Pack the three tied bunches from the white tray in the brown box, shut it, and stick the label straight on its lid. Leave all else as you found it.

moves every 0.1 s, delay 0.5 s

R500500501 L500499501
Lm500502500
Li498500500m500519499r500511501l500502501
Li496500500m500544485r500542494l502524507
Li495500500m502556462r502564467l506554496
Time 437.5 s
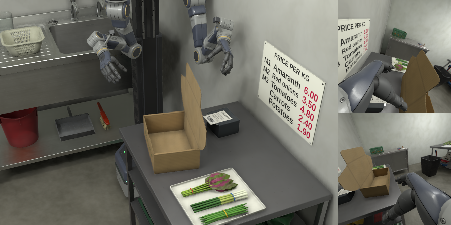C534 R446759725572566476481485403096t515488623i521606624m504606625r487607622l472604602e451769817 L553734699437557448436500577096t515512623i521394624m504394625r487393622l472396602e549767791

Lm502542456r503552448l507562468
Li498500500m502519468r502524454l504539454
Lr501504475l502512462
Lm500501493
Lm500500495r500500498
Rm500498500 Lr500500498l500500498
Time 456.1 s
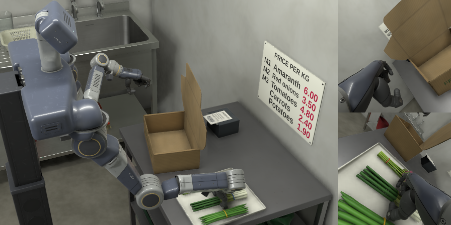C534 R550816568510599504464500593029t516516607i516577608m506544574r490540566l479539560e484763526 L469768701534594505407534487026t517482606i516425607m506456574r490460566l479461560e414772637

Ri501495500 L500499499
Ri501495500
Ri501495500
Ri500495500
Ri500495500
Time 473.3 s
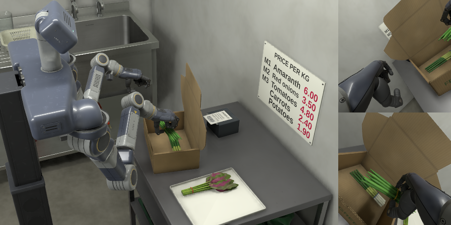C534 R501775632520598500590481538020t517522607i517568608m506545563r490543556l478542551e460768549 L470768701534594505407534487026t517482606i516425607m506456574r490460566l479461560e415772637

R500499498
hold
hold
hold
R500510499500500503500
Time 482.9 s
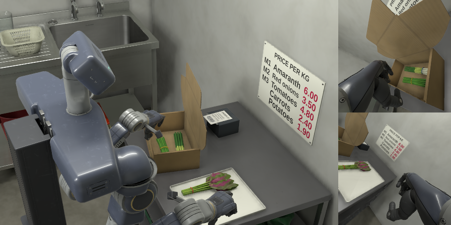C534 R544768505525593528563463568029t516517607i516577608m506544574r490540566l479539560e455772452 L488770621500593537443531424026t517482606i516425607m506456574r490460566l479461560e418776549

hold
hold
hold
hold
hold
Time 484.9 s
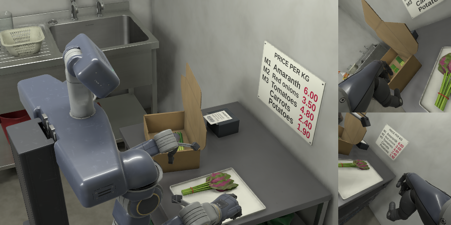C534 R547768503525593528563463568029t516517607i516577608m506544574r490540566l479539560e458772448 L507778592497598520487520403026t517482606i516425607m506456574r490460566l479461560e439775557

L531520499494486496500
L526517499495488497500
L519513499497491497500
L509506500498495498500
L501501500
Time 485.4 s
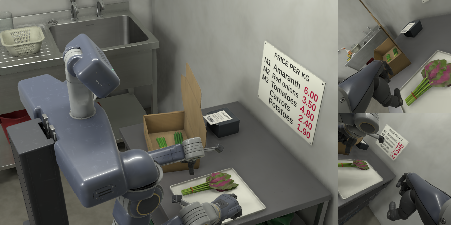C534 R547768503525593528563463568029t516517607i516577608m506544574r490540566l479539560e458772448 L521786586499599510515510402026t517482606i516425607m506456574r490460566l479461560e457770559

hold
hold
hold
hold
L500500501
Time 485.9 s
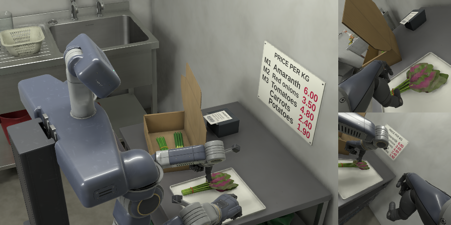C534 R547768503525593528563463568029t516517607i516577608m506544574r490540566l479539560e458772448 L536796585503600501538500407026t517482606i516425607m506456574r490460566l479461560e469764558

hold
L499499501
hold
hold
hold
L500506500499501504500
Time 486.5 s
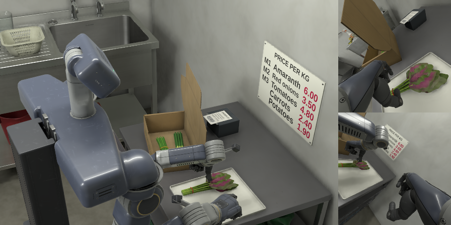C534 R547768503525593528563463568029t516517607i516577608m506544574r490540566l479539560e458772448 L536796585503600501538500407026t517482606i516425607m506456574r490460566l479461560e469764558

L502513500497501508500
L504519500495501511500
L505523500495502513500
L504522500496502512500
L502519500496501509500
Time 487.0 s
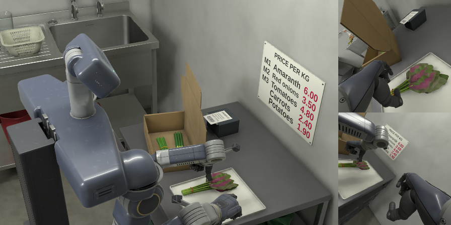C534 R547768503525593528563463568029t516517607i516577608m506544574r490540566l479539560e458772448 L536796585502600501538500407026t517482606i516425607m506456574r490460566l479461560e469764558

L500517500497500505500
L499515499
L499514499500500500500
L499513500
L499508501
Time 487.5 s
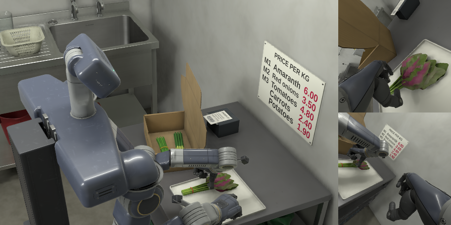C534 R547768503525593528563463568029t516517607i516577608m506544574r490540566l479539560e458772448 L538808585481598493535501406026t517482606i516425607m506456574r490460566l479461560e478758558

hold
Lm500500502
hold
Lt500496500i500504500
Lt500495500i500505500
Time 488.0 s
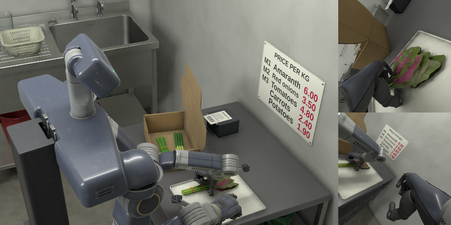C534 R546768503525593528563463568029t516517607i516577608m506544574r490540566l479539560e458771448 L538815585477597492535500406026t517482606i516424607m506456573r490460566l479461560e481755558

L498501500
Li500499500
hold
hold
Lt501497500
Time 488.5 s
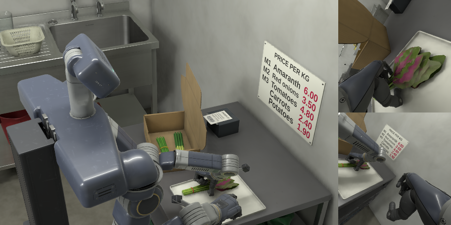C534 R546768503525593528563463568029t516517607i516577608m506544574r490540566l479539560e458772448 L538815585478597492535500406024t517480606i516426607m507456573r490460566l479461560e481754558

hold
hold
Lt500498500
hold
Lt499503500i500501500
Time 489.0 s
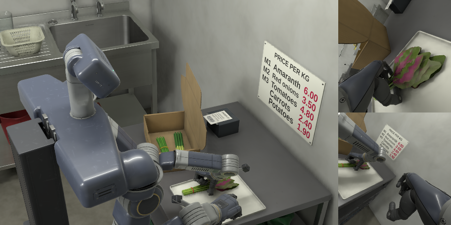C534 R547768503525593528563463568029t516517607i516577608m506544574r490540566l479539560e458772448 L538815585478597492535500406020t517477606i516426608m507457573r490460566l479461560e481755558

Lt500501499i501503499m500500501r500500499l500500499
Lt500498499i501506499m500500497r500500497l500500497
hold
Lt500497499i500505499m500500497r500500497
L499500500t500497499m500500497r500500497l501499498
Lm500500497r500500497l501499498
Li500502500m500500497r500500497l501499498
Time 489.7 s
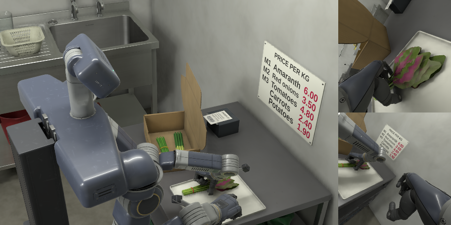C534 R547768503525593528563463568029t516517607i516577608m506544574r490540566l479539560e458772448 L538815585478597492535500406018t517475606i517427608m507457573r490460566l479461559e481755558

Lt501497500i501503500m500500497r500500497l500500498
Lm500500497l500500498
Lt501498500i500502500m500499498r500499498l500500498
Li500502500l500499498
hold
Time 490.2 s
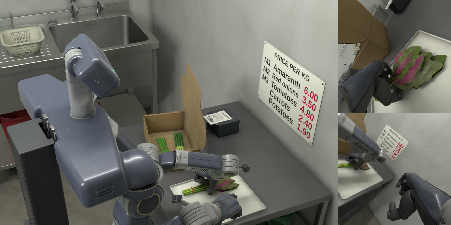C534 R547768503525593528563463568029t516517607i516577608m506544574r490540566l479539560e458772448 L538816585477597492535500406012t517471605i517432606m507456568r490460561l479460555e481755558

Lt500500499i500501500m500500501r499499500l500499500
Lm500500502r499499501l500500502
L499499500500500499500t500499500
L498495500501500496500m500500502r500500501l500501502
L498490500503500492500m500500502r500500501
L497483499505500489500
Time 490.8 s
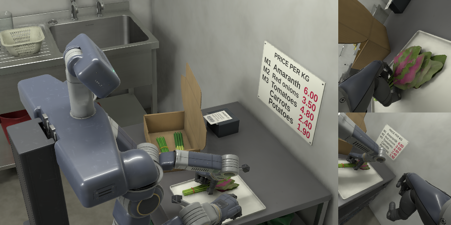C534 R547768503525593528563463568029t516517607i516577608m506544574r490540566l479539560e458772448 L538816585478597492535500406012t517471606i517432607m507456564r491459558l479459552e481755558

L496478498505501486500
L493472496505502485500
L488469492505504486500t500498499i500502499
L480470484504510491500t500497499i500503499
L473472479503515495500m500500499r500500499l501500499
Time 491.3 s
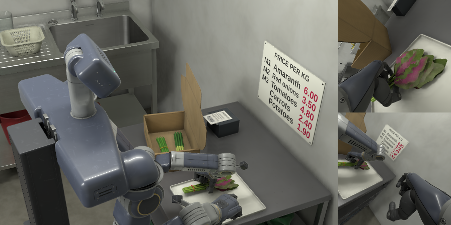C534 R547768503525593528563463568029t516517607i516577608m506544574r490540566l479539560e458772448 L538813585486599495535500406013t517471606i517432607m507456567r490459560l478460554e477758558

L470473483502517497500t501496498i501504499m500500498r500499498
L469475490502517498500t501495498m500500497l501499498
L469476496501517498500r500499498l500499498
L469477499501517498500t500494498m500499498r500499498
L469477501502517498500i500504499
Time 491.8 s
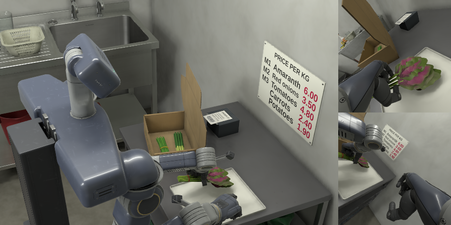C534 R547768503525593528563463568029t516517607i516577608m506544574r490540566l479539560e458772448 L532798580508600503524501403013t517472607i517432607m507456567r490458560l478460554e461769557

L471478502502517497500t500494497r500500498l500500499
L474480506502517497500
L477483511502517498500
L480486518501517498500
L484488523501517498500
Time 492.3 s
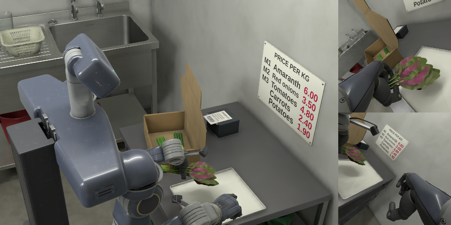C534 R547768503525593528563463568029t516517607i516577608m506544574r490540566l479539560e458772448 L515785576513599502491503400013t517472607i518433607m507455564r490457557l478459552e441775555

L488491529502518498500
L492494535502518498500
L496497542502517497500
L499499547502517497500
L501500549502517497500
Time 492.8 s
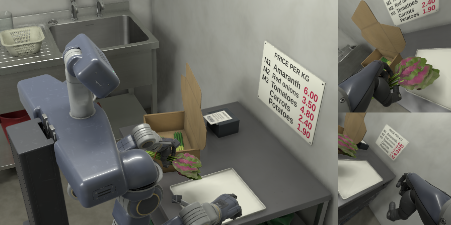C534 R547768503525593528563463568029t516517607i516577608m506544574r490540566l479539560e458772448 L502776583517599500459507409013t517472607i517433608m507455564r490457556l478459551e423776551

L502501550502518497500
L502501550502518498500
L502500550502517498500
L501500549502517497500
L501500549502518497500
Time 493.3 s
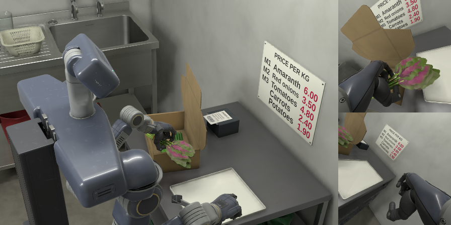C534 R546768503525593528563463568029t516517607i516577608m506544574r490540566l479539560e458772448 L500774605520598497432512428013t517472607i517433608m507455564r490457556l478459551e425776548

L502500549502518498500
L502500548502516498500
L501501540502514498500
L500500529501511498500
L500499515501505499500
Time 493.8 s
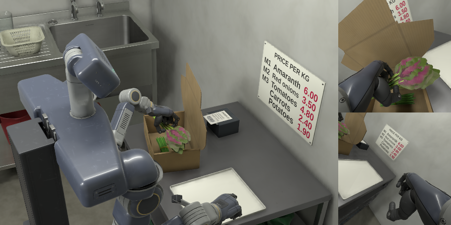C534 R547768503525593528563463568029t516517607i516577608m506544574r490540566l479539560e458772448 L502775633523597492413517454013t517472607i517433608m507455564r490457556l478459551e442774566

L500498503501501500500
hold
hold
hold
hold
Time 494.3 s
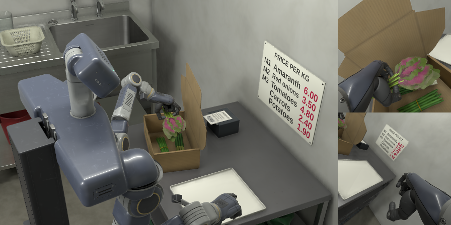C534 R546768503525593528563463568029t516517607i516577608m506544574r490540566l479539560e458772448 L503776655524596488404521479013t517472607i517433608m507455564r490457556l478459551e450762589

L500499498
L500499497
hold
hold
hold
L500511499501500502500
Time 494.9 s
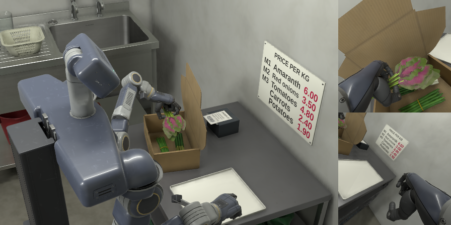C534 R546768503525593528563463568029t516517607i516577608m506544574r490540566l479539560e458772448 L503776655523597489404521479013t517472607i517433608m507455564r490457556l478459551e450762590

L500525498503500504500
L500537497506500505500
L501543497507500506500
L501542497506500506500
L500536498505500505500
L500528498504500503500
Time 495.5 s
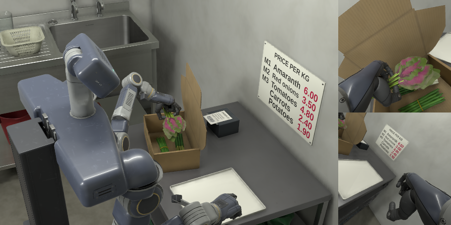C534 R546768503525593528563463568029t516517607i516577608m506544574r490540566l479539560e458772448 L503778655522597490404520479013t517472607i517433608m507455564r490457556l478459551e450762590

L499520499
L499517499
L499515499
L499509499
hold
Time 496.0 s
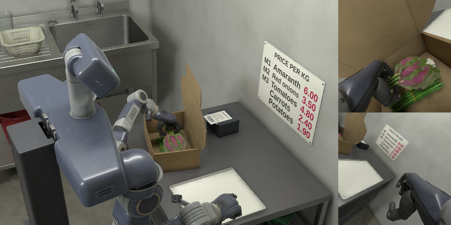C534 R546768503525593528563463568029t516517607i516577608m506544574r490540566l479539560e458772448 L503800655512599500402511481013t517472607i517433608m507455564r490457556l478459551e447767582

Lt500497500i501504498m500500499
L500499499t500499500i501503498m500501500r500500501l501500501
Li501502499m500501501
Lt500499500i500501500m500500501l500500501
Lt500500499i499499500m500499500r500500499l500500499
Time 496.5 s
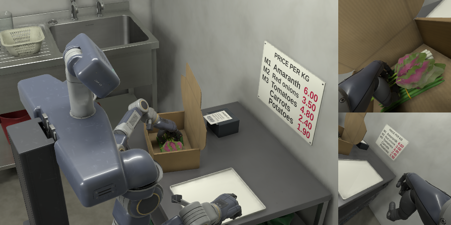C534 R546768503525593528563463568029t516517607i516577608m506544574r490540566l479539560e458772448 L503810655510599502402511482011t517470605i517433608m507455564r490457556l478459551e446768581

Lt500502501i499498500
Lt500503500i500497500
Lt500505501i500496499
Lt497514503i498488501m500501505r500500503l500501502
Lt497514507i498484507m500500506r500501504l501502505
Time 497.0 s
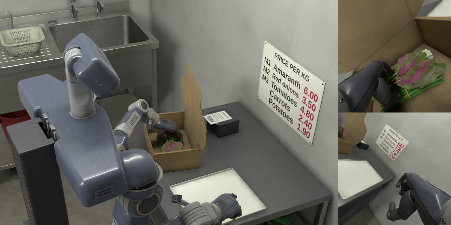C534 R546768503525593528563463568029t516517607i516577608m506544574r490540566l479539560e458772448 L503810655511599502402511482011t517470606i518433608m507456564r490457557l479459552e446768581

Lt497511506i498489507m500500506r500502507
Lt499506504i500497504m500501505r500501504
Lt499505503m500501504r500500504l500500504
L499501499t499506503m500501504r500500502
L499500499r500500502
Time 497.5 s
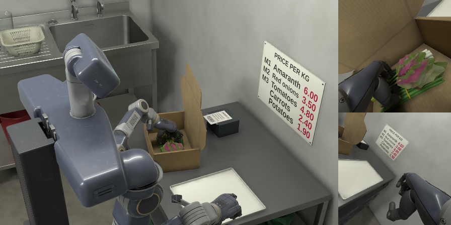C534 R546768503525593528563463568029t516517607i516577608m506544574r490540566l479539560e458772448 L504810655511599502402511482018t517474606i517428608m507454564r490457556l478459551e446768580

L498499499t500507502r500500502l500500502
L498497499t501507501r500500502
L498492499r500501501
L499485499t502503500r500501501
L500481499t501499500
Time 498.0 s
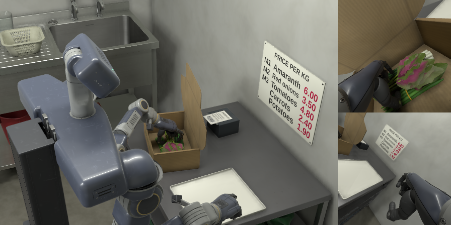C534 R546768503525593528563463568029t516517607i516577608m506544574r490540566l479539560e458772448 L504809655511599502402511482035t514487613i515416615m507456573r490459564l478461558e447768581

L500478499t500496499
L499469499
L499460498
L495457491499500498500
L490459482497499495500
